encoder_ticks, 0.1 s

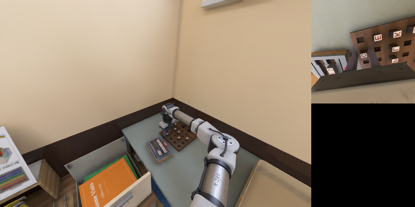R joints 24 90 -94 78 -89 86 -4, 825 155 839, 1 0 -100, 84 -54 1, 32. Torso joints 607. Base. Camera 255 32 1425, 82 30 -49, 35 -94 0
2320,3075,976,2934,1032,3024,2006,32,607,0,0,2048

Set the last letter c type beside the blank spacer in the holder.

2320,3075,976,2934,1033,3024,2006,0,607,0,0,2048
